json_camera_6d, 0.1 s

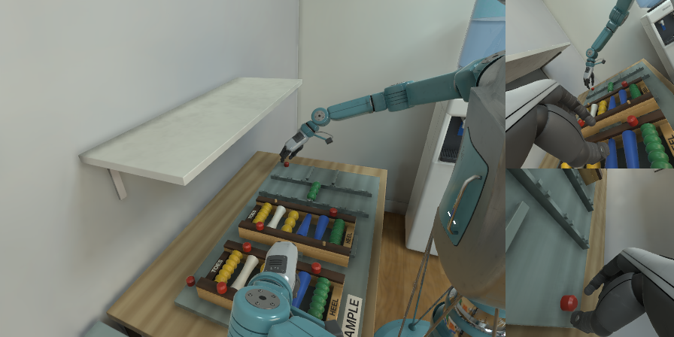R 146 -42 1175, -24 59 77, -81 31 -50, 16, tips 15 25 124, 15 69 126, 6 43 74. L 76 206 527, 26 57 78, -5 81 -58, 17, tips 15 -25 124, 16 -70 126, 6 -43 74. Base. Camera 618, -6 -86 -50
{"right": {"position": [0.146, -0.042, 1.175], "rotation": [0.539, 0.740, -0.402, -0.806, 0.314, -0.502], "gripper": 0.016, "thumb": [0.015, 0.025, 0.124], "index": [0.015, 0.069, 0.126], "middle": [0.006, 0.043, 0.074]}, "left": {"position": [0.076, 0.206, 0.527], "rotation": [0.964, -0.117, -0.239, -0.046, 0.814, -0.580], "gripper": 0.017, "thumb": [0.015, -0.025, 0.124], "index": [0.016, -0.070, 0.126], "middle": [0.006, -0.043, 0.074]}, "base": [0.000, 0.000, 0.000]}

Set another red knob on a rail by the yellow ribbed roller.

{"right": {"position": [0.146, -0.039, 1.178], "rotation": [0.539, 0.740, -0.402, -0.806, 0.315, -0.501], "gripper": 0.016, "thumb": [0.015, 0.025, 0.124], "index": [0.015, 0.069, 0.126], "middle": [0.006, 0.043, 0.073]}, "left": {"position": [0.076, 0.206, 0.527], "rotation": [0.964, -0.117, -0.240, -0.046, 0.813, -0.581], "gripper": 0.017, "thumb": [0.016, -0.024, 0.124], "index": [0.016, -0.070, 0.126], "middle": [0.006, -0.043, 0.074]}, "base": [0.000, 0.000, 0.000]}
